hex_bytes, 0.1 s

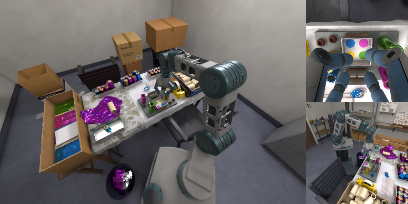R 75 555 482, 0 100 -1, -96 0 27, 34, tips 0 -22 157, 32 0 162, 0 32 162, -32 0 162. Base. Head 19 54. Camera 765, 0 81 59, 100 0 0

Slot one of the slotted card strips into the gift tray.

7D982B82D7FF8018B5D50800800800800800800800800800800800800800800800800800
